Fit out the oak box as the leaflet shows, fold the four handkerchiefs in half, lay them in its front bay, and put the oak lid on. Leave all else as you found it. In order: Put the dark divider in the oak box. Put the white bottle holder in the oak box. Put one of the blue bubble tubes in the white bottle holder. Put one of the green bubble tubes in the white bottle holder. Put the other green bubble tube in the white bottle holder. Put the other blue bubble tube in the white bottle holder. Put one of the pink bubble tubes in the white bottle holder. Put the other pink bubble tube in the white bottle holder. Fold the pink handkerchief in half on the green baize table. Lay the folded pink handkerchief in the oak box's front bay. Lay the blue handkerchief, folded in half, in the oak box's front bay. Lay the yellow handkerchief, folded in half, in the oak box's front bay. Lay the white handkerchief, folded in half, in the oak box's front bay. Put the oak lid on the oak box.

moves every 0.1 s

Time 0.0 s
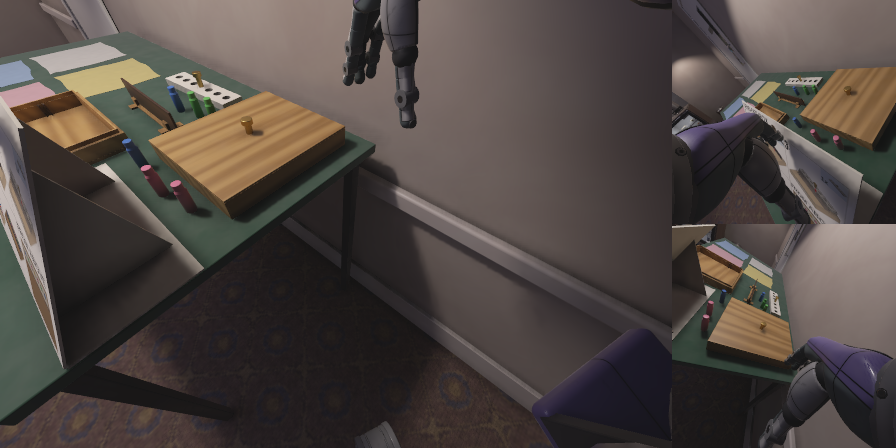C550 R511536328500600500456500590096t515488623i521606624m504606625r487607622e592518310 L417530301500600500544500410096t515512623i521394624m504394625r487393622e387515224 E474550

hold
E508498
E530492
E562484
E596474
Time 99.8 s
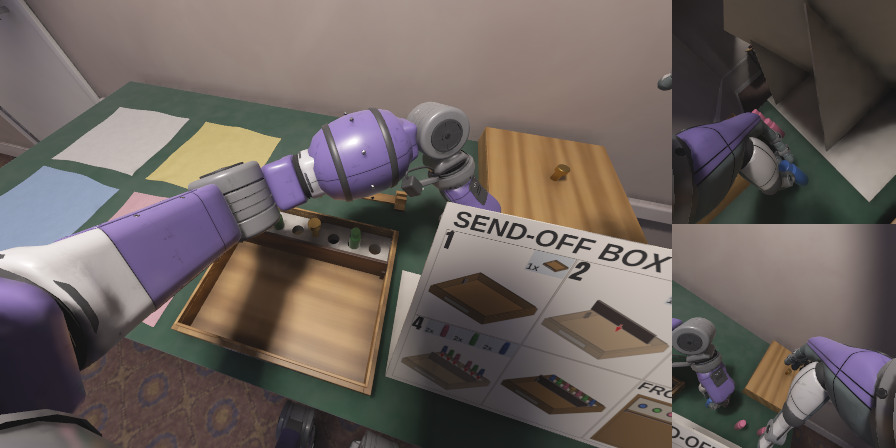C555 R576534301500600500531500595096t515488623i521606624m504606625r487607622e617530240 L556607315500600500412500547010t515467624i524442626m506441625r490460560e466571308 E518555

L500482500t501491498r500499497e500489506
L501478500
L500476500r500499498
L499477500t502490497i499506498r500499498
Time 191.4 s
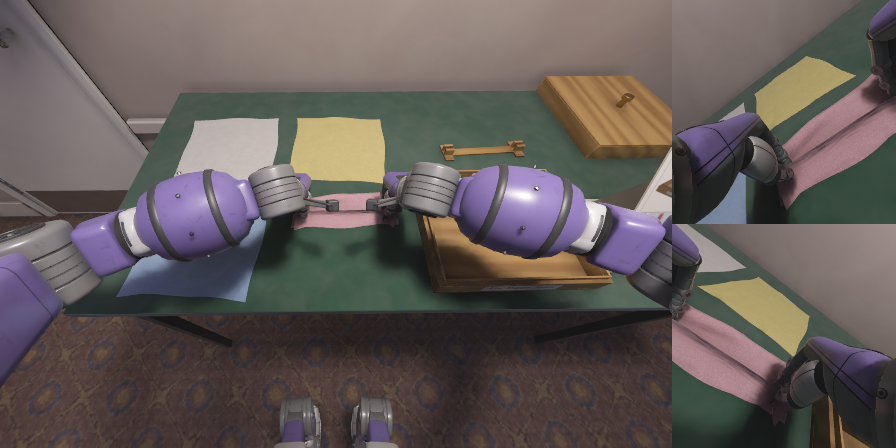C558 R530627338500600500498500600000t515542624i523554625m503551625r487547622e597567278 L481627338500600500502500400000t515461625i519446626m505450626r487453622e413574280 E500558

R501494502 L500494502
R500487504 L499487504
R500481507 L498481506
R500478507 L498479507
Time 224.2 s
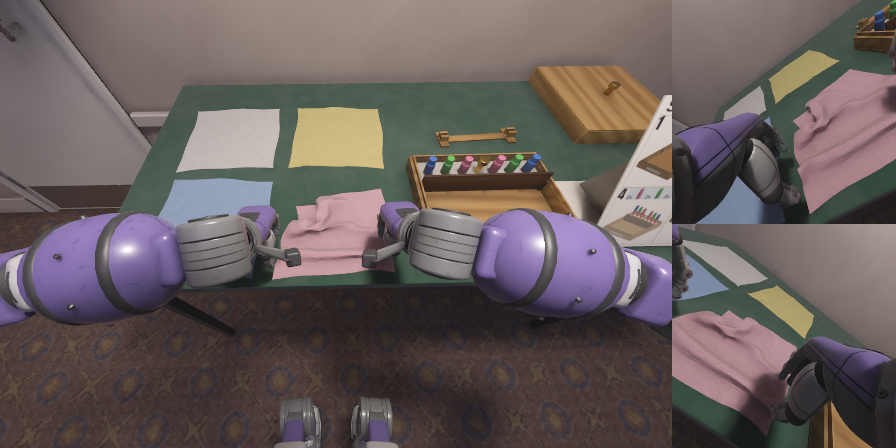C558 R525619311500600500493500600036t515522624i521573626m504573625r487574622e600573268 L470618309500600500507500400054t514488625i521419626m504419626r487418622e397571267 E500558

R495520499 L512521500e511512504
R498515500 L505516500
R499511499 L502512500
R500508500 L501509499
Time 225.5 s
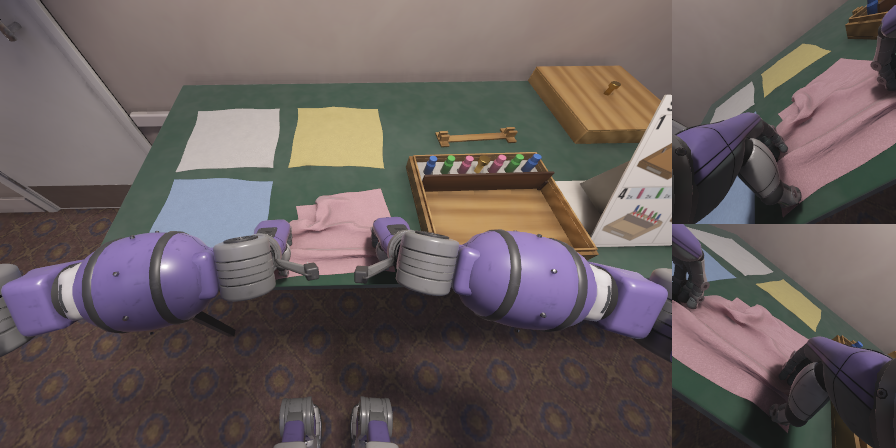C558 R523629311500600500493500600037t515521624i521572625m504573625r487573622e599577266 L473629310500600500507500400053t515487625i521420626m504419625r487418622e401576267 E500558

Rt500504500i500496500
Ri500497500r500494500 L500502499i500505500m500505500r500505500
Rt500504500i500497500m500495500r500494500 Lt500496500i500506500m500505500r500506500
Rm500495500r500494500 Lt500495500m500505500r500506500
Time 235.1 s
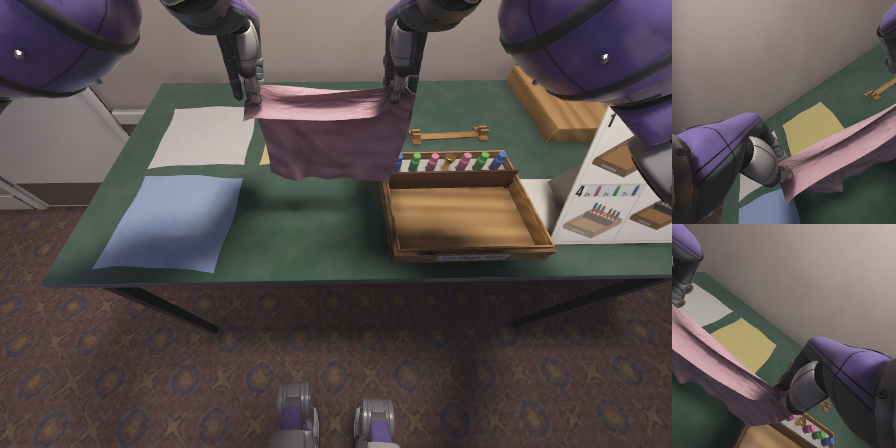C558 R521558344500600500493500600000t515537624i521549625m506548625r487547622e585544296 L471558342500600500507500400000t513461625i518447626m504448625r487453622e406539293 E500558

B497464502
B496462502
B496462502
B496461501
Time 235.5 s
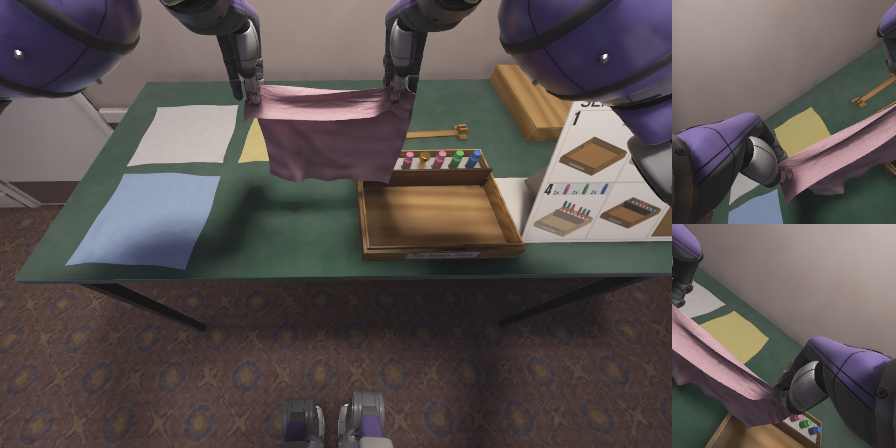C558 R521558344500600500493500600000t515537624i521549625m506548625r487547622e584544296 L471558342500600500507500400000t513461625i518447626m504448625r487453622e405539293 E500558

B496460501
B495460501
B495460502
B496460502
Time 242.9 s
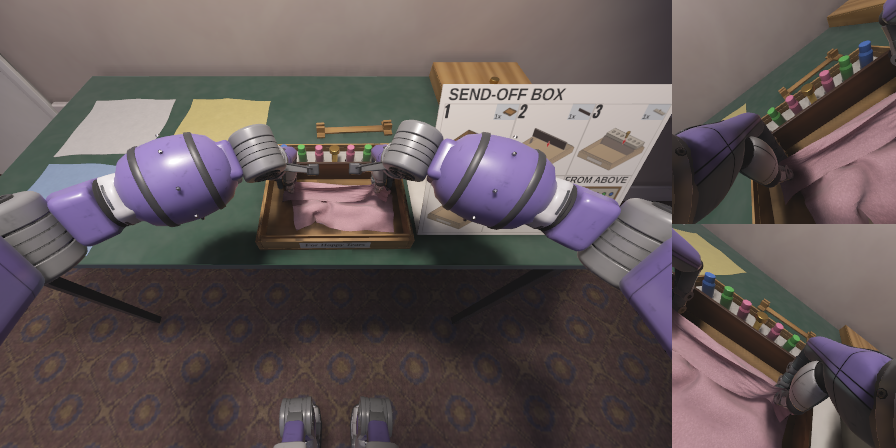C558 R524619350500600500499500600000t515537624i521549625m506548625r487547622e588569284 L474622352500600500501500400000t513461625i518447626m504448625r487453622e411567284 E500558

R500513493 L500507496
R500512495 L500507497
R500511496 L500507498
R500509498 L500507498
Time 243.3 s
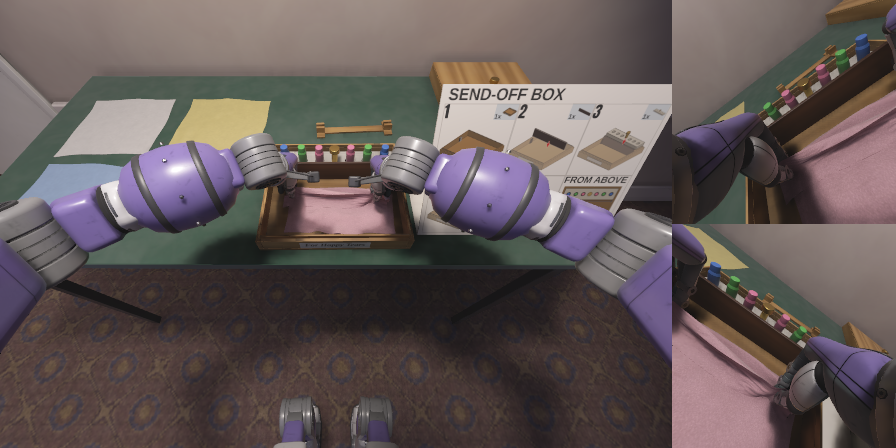C558 R523624348500600500499500600000t515537624i521549625m506548625r487547622e588572282 L474625350500600500501500400000t513461625i518447626m504448625r487453622e411568283 E500558

R500508499 L500506499
R500507500 L500505500
R500507500 L500505500
L499505500
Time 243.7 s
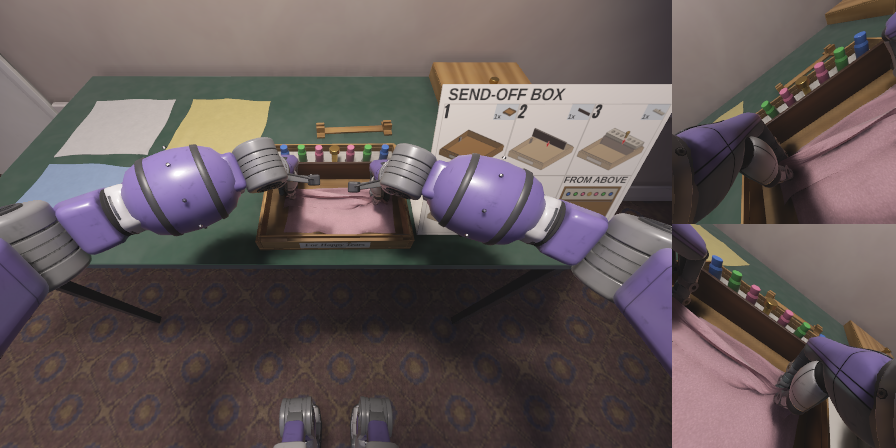C558 R523627348500600500499500600000t515537624i521549625m506548625r487547622e587573282 L474626351500600500501500400000t513461625i518447626m504448625r487453622e411569283 E500558

hold
hold
R500501499i498484493 L499504498i502519492m500508496
R500501497t502514494i499497498m498502499r499510502 L499504496t504484493i503507497m500498499r499490502
R500501496t500487501i500522503m498524502r499525503 L498504495t502512500i503483501m500481501r498477502
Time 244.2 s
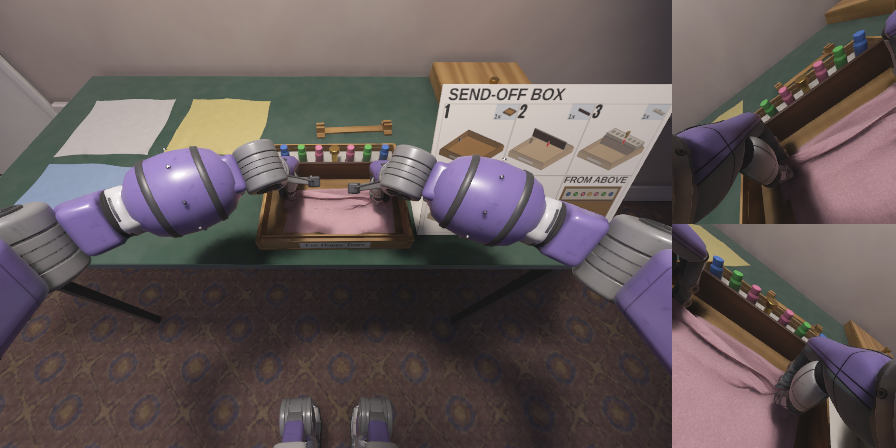C558 R523627347500600500499500600000t515538623i521551626m505550625r486553623e588573281 L474626350500600500501500400000t514460624i520446626m504446625r487448623e411569283 E500558

R501501496t500468501i500539501m498539501r500535501e503498500 L499502495t501531500i502467500m501470501r497462500
R501502496t500463501i500539500m499536500r501531499e503498500 L500502495t500537500m500466500r501473499
R501503496t500476499i500530496m499525497r502518498 L500503496t500525499i500473497m501474498
R500502496t500491499i500519495m499516497r501509498 L499502496t500510499i500481496m500483497r502492498
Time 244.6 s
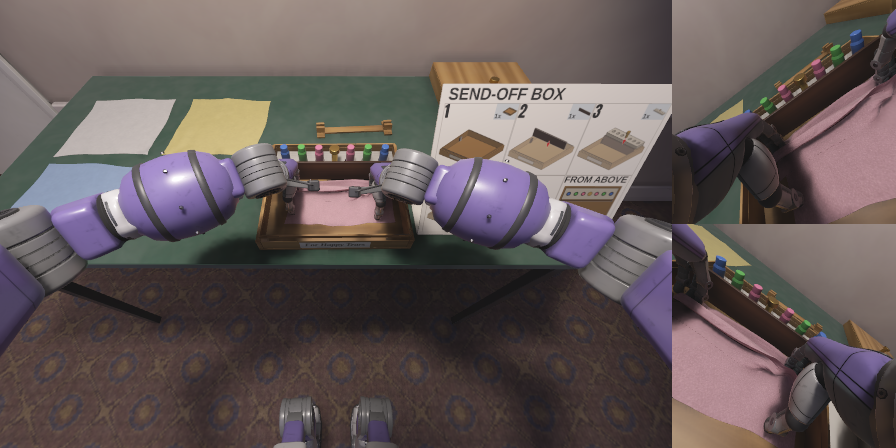C558 R524627345500600500499500600071t515504624i521591625m504589624r487587623e589572281 L474627348500600500501500400068t515494624i521412625m504411624r487416623e410570282 E500558

R500501496i500508498m500512498 L499501496i500487496m500490498
R500500496i500498501 L500500496i500496499
R500500496i500493502m500498501 L500500496i500506502m500499501
R500500496m500493502 L500501496i500508503m500505502e498497500
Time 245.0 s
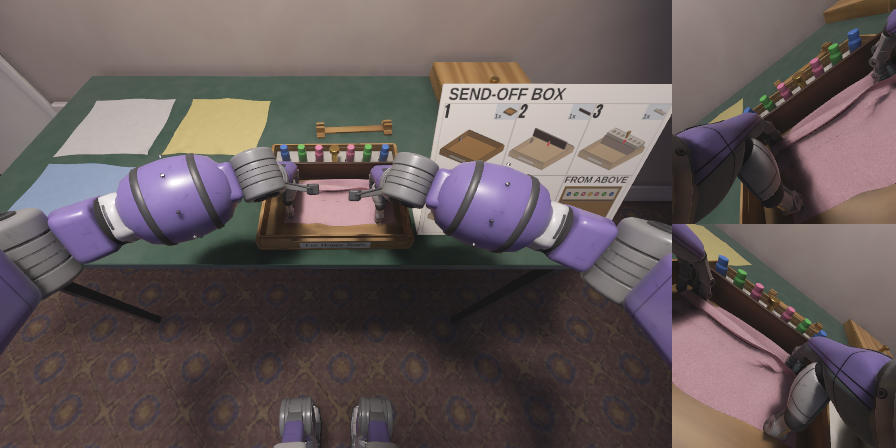C558 R524627343500600500499500600075t515503624i521592625m504597624r488590622e589573280 L473627346500600500501500400075t515495624i521407624m504404624r487411621e410570281 E500558

R500500496t500505500i500495501m500497502r500497500 L500500496m500508502
R500501496t500510500i500494501m500498501 L501500496t500495500i500506501m500502501r501503500
R500501496m500498500r500497500 L500501496t500490500i500506500m500501500
R500501496t500505500r500497500 L500501496t500500501i500501500m500504500r500500501
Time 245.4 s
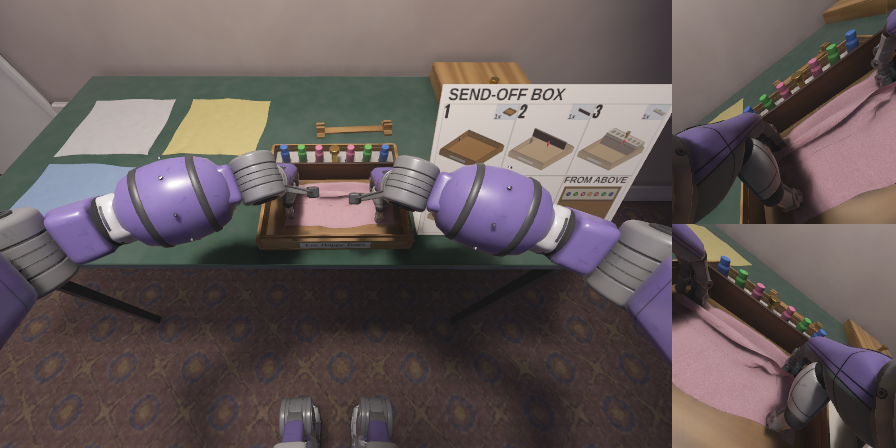C558 R524627342500600500499500600062t515512624i521586626m504593625r488587622e590573279 L473627344500600500501500400063t515489624i521413625m504408625r488413621e409569281 E500558

R500501496i500498500m500496500r500496500 L500501496t500504500i500499500r500498500
R500501496i500498500 L500501496i500498500m500505501
R500501496t500499500r500497500 L500501496i500498500r500499500
R500501496 L500501496
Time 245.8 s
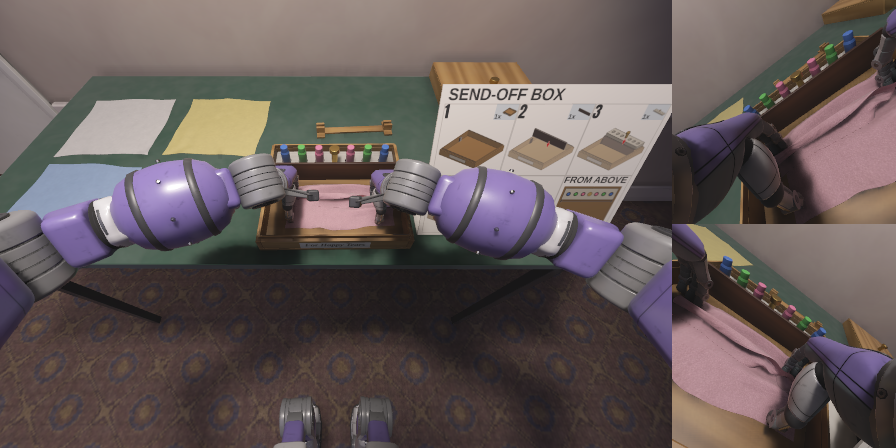C558 R524627340500600500499500600060t515512624i521585626m504591625r488583622e591573279 L474627343500600501501501400068t515495624i521411625m504412625r488411621e408570280 E500558

R500501496 L500501496
R500501495 L500501496i500501500
R500501495t500499500
R500501496
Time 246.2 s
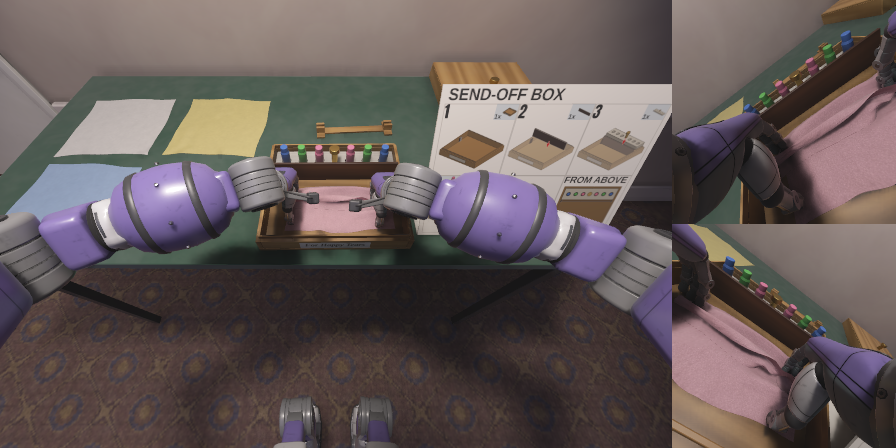C558 R524627338500600500499500600061t515512624i521585626m504591625r488582622e591573278 L474627341500600501501501400067t515495624i521412625m504413626r488411622e408570280 E500558

R500501497
R500501498
Lm500501500
R500501499
hold
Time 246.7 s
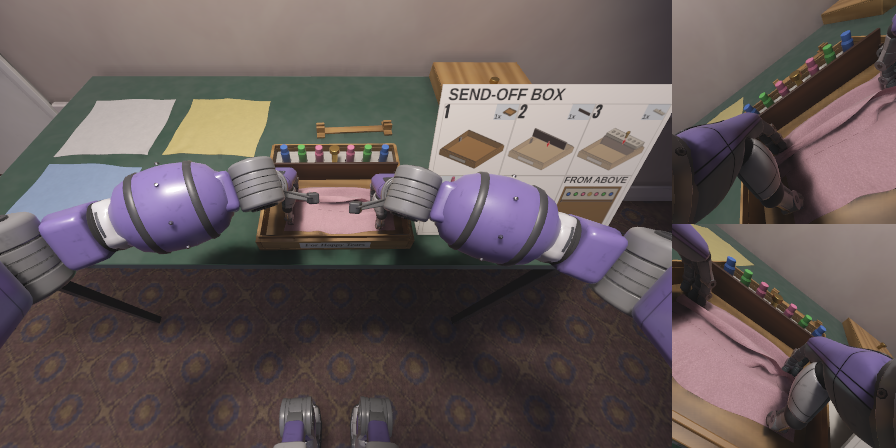C558 R524627337500600500499500600061t515511624i521585626m504591625r488582622e592574277 L474627341500600500501500400067t515495624i521412625m504413625r488411622e408570280 E500558

Lm499500500
hold
Rt500499500
hold
Lm500499500
L499499500
L499497500
L500495500
L501494501
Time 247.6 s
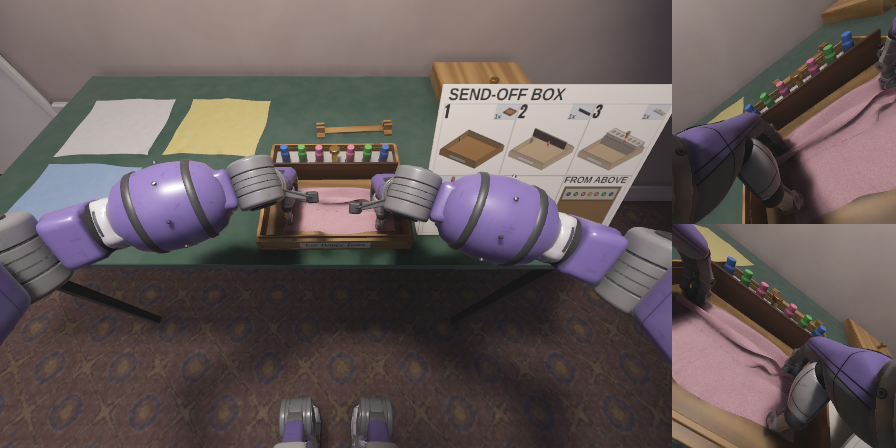C558 R524627337500600500499500600062t515511624i521585626m504591625r488582622e592574277 L474626341500600500501500400068t515495624i521412626m504412625r488411622e408569280 E500558

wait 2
L500500500
hold
Lt500496500i500502500m500503500r500503500
L500500501t500490500i500508500m500508500r500508500
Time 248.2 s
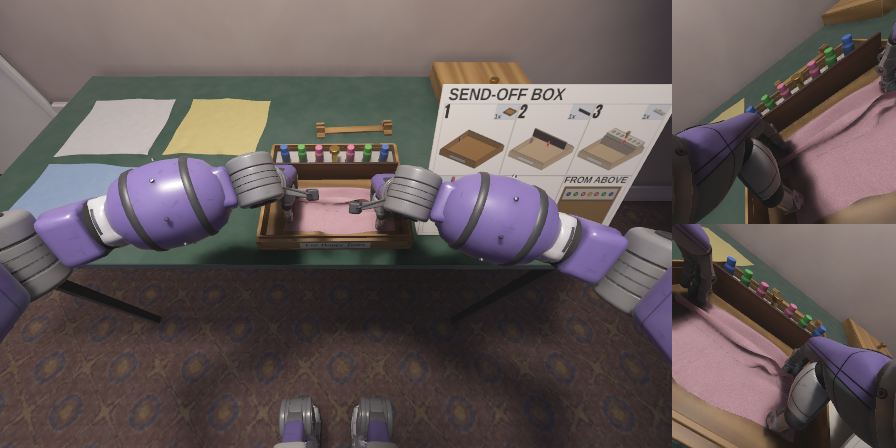C558 R524627337500600500499500600062t515511624i521585626m504591625r488582622e592574277 L474625341500600500501500400065t515493624i521413625m504413625r488412622e408569280 E500558

L500500502t500487500i500512500m500512500r500512500
L500500503501500500500t500488500i500512500m500512500r500512500
L500500503t500490500i500512500m500512500r500512500
L500500502501500500500t500491500i500511500m500512500r500512500
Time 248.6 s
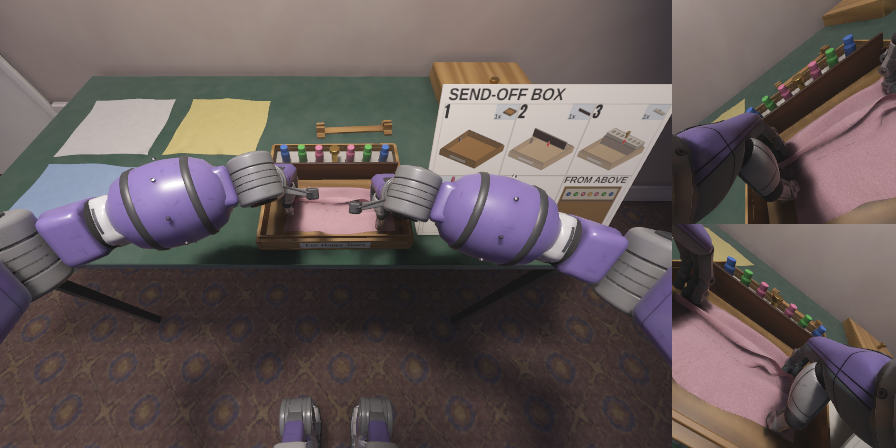C558 R524627337500600500499500600062t515511624i521585626m504591625r488582622e592574277 L474625342500600501501501400035t515479624i521429626m504428625r488428622e408569280 E500558

L500500503t500492500i500506500m500505500r500505500
L500500503501500500500t500498500i500504500m500504500r500504500
L500500503t500497500
L500500502501500500500i500503499
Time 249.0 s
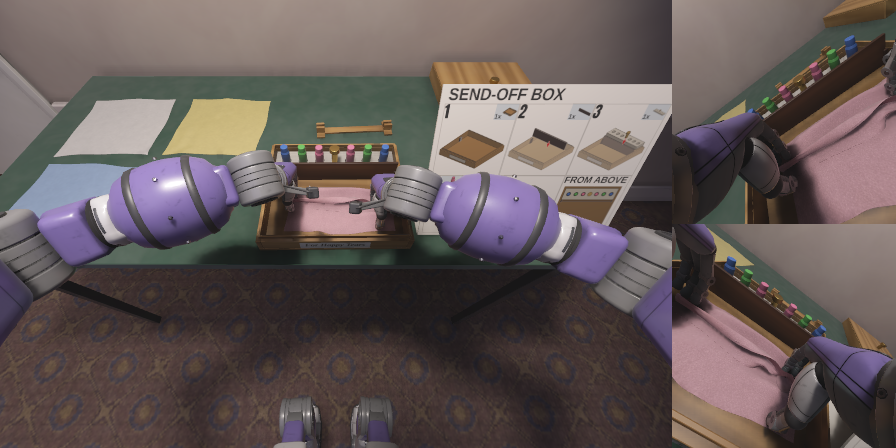C558 R524627337500600500499500600062t515511624i521585626m504591625r488582622e592574277 L474625344500600502501502400024t515473624i521434626m504434625r488433622e408569280 E500558

L499500502501500500500t500492498i500506498m500503499
L499500503501500500500t500499500i500501500m500501500
L500500503501500500500i500498501
L501500503m500499500
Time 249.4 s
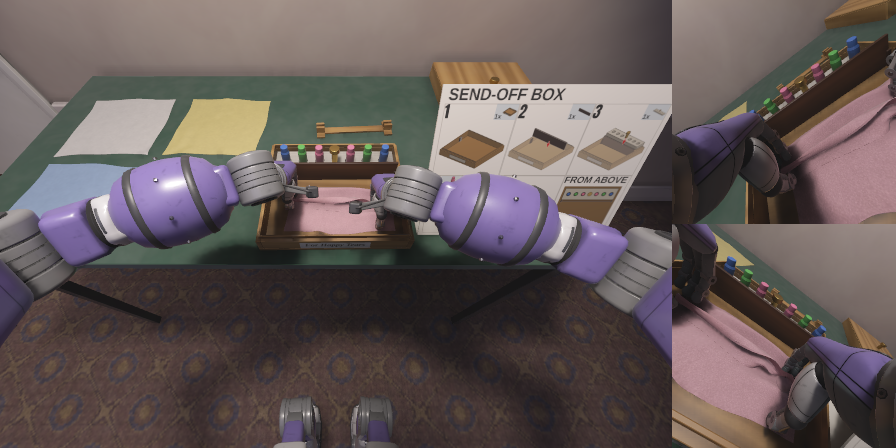C558 R524627337500600500499500600062t515511624i521585626m504591625r488582622e592574277 L474625345500600504501504400021t515471624i521436625m504435625r488434622e408569280 E500558

L500500502501500500500
L500500503
L500500503501500500500
L500500503
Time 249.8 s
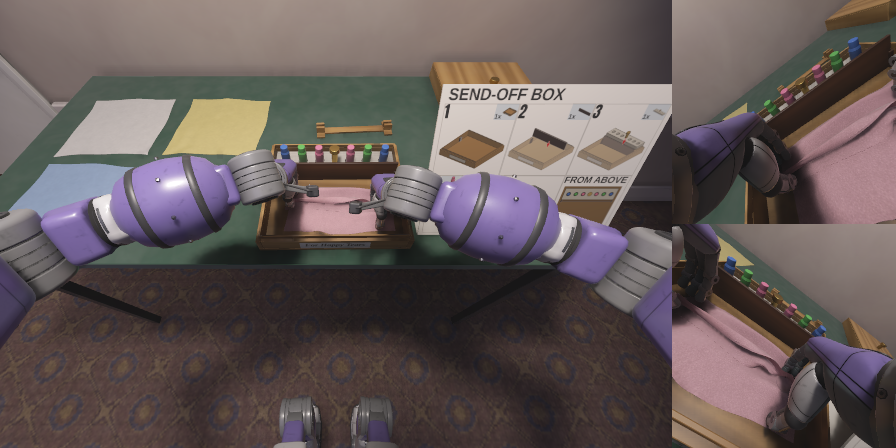C558 R524627337500600500499500600062t515511624i521585626m504591625r488582622e592574277 L474624346500600505501505400022t515472624i521435626m504435625r488434622e409569280 E500558

L499500502501500500500
L499500503501500500500
L500500502501500500500
hold
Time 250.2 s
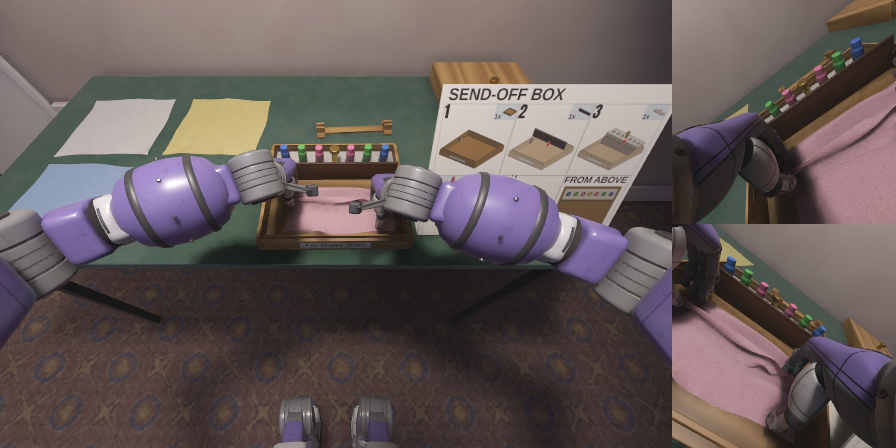C558 R524627337500600500499500600062t515511624i521585626m504591625r488582622e592574277 L473624347500600506501506400022t515472624i521435626m504435625r488434622e409570280 E500558

hold
hold
L500503501
L500506501
L500507500
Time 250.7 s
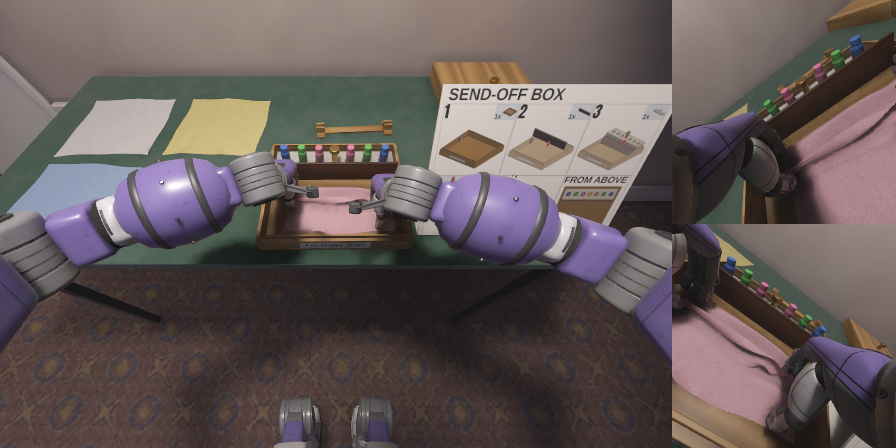C558 R524627337500600500499500600062t515511624i521585626m504591625r488582622e592574277 L473626347500600506501506400022t515472624i521435626m504435625r488434622e409570280 E500558

L500506500
L500504500
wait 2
L500503499t500503500i500497499m500497500r500498500
L500503498t501510500i500492500m500491500r500492500
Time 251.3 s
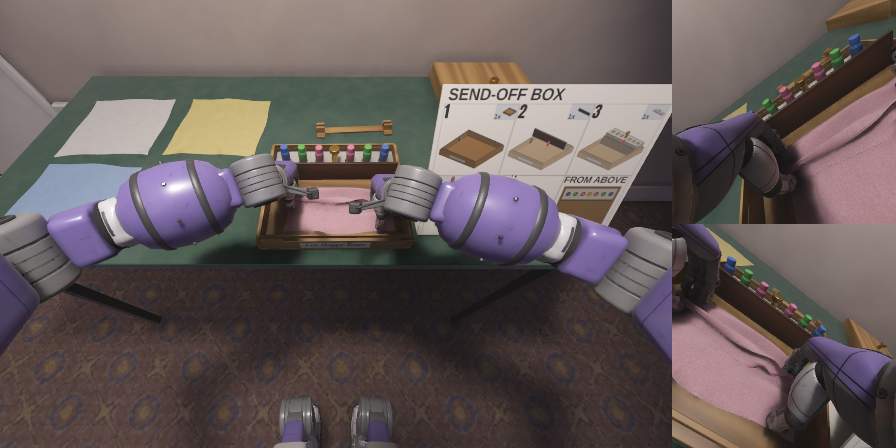C558 R524627337500600500499500600062t515511624i521585626m504591625r488582622e592574277 L473626347500600506501506400023t515472624i521433625m504433625r488433622e409571280 E500558

L499503497499500500500t501516500i500488500m500488500r500489500
L499503496t501518500r500491500
L499503496499500500500t500516500i500493500m500494500
L500503496499500500500t500512500i500496500m501496500
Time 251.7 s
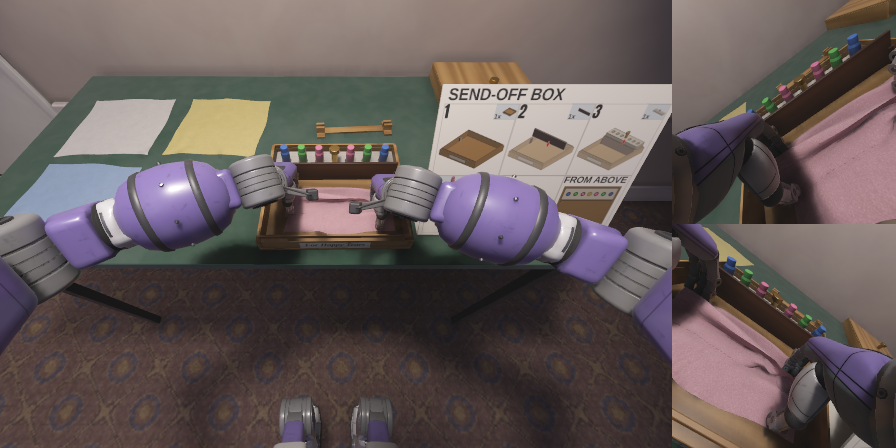C558 R524627337500600500499500600062t515511624i521585626m504590625r488582622e592574277 L473627346500600505501505400048t515486623i521423625m504423625r488422622e409571280 E500558

L500503496t500509501i500497500m501497501r500499500
L500503496499500500500
L499503496498500500500t500497501i500501500m500501500r500504500e499497501
L499503496t501489500i500505500m500503500r500505500
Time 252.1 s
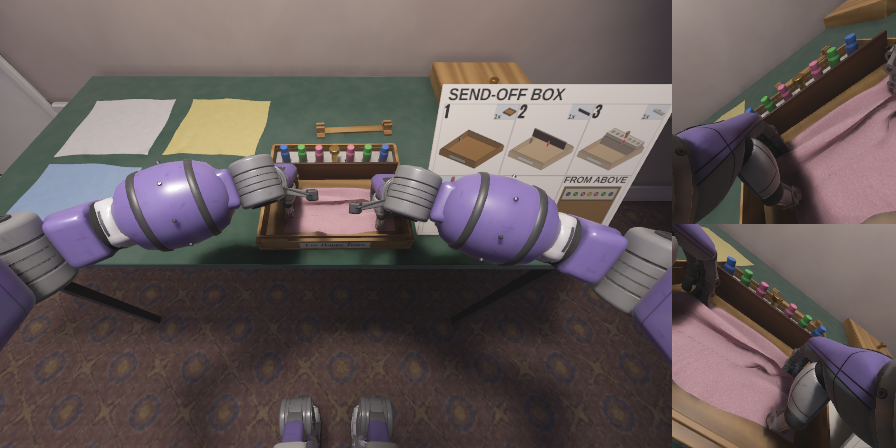C558 R524627337500600500499500600062t515511624i521585626m504590625r488582622e592574277 L474627345500600503501503400051t515487624i521422625m505421625r488424622e408570280 E500558

Lt501482498i500509499m500505499
Lt501481497i500509499
Lt501488498m500504499r500504500
Lt500497500m500504500r500505500
